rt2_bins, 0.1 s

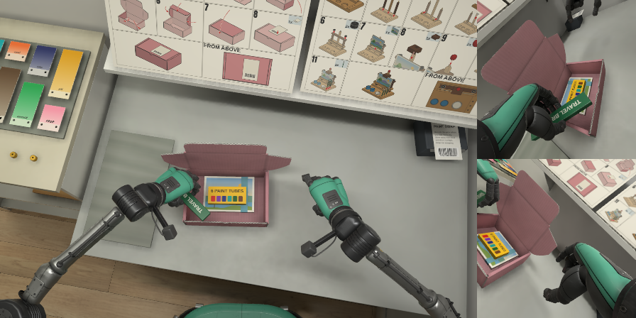R 519 -159 994, 25 10 -96, 89 36 27, 41, tips 15 8 124, 15 85 125, 6 44 74, -10 40 66, -21 39 60. L 516 157 940, -2 -5 -100, -71 71 -2, 25, tips 15 -26 124, 21 -66 125, 4 -65 125, -12 -65 122, -28 -62 109. Base. Camera 286 15 2018, 30 1 -95, 3 -100 0

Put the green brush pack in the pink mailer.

0 128 128 128 128 128 128 146 128 128 128 128 128 128 128 128 128 128 128 128 128 128 128 130 115 128 128 128 150 229 128 128 128 128 128 128 128 128 128 128 128 128 128 128 128 128 128 128
